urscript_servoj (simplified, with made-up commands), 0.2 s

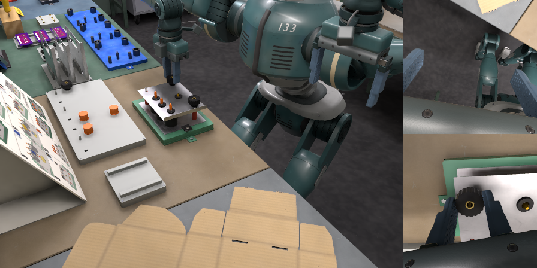R joints 118 64 -102 141 -72 89 -100, 282 -212 92, 0 0 -100, 8 100 0, 33. L joints 156 66 -115 111 -53 115 -133, 308 319 284, 0 0 -100, 0 -100 0, 110. Torso joints 255. Base. Camera 958 595 657, -57 -57 -60, -71 70 0
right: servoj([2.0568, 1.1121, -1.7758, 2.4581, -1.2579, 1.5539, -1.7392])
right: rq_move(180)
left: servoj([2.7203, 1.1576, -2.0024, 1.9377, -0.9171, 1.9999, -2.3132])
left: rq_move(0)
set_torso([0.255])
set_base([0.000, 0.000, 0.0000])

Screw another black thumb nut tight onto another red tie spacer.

right: servoj([2.1128, 1.1055, -1.8297, 2.4567, -1.2450, 1.5336, -1.2409])
right: rq_move(205)
left: servoj([2.7213, 1.1543, -2.0013, 1.9328, -0.9150, 2.0023, -2.3140])
set_torso([0.254])
set_base([0.000, 0.000, -0.0001])
